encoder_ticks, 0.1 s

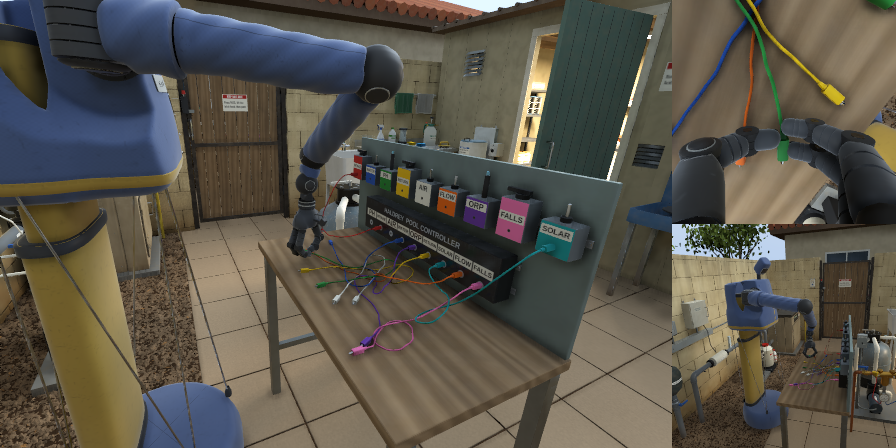R joints 87 13 -124 110 -57 -14 -26, 558 29 33, 0 1 -100, -86 -50 0, 3, tips 0 -16 157, 15 6 160, -15 14 160. Torso joints 867. Base. Camera 278 -1074 550, 31 89 -33, 94 -33 2
3036,2191,635,3300,1394,1884,1752,3,0,-16,157,15,6,160,-15,14,160,867,0,0,2048

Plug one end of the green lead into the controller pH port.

3049,2201,673,3299,1359,1910,1894,0,0,-1,149,15,-7,152,-15,-1,153,867,0,0,2048
